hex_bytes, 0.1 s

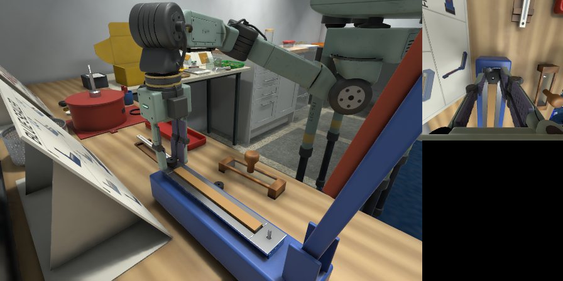R -85 251 418, 0 100 0, 71 0 70, 31. Base. Camera 1161, 0 46 89, 100 0 0

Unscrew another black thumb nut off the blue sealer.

8008008007FF7FFA9CBE9800800800
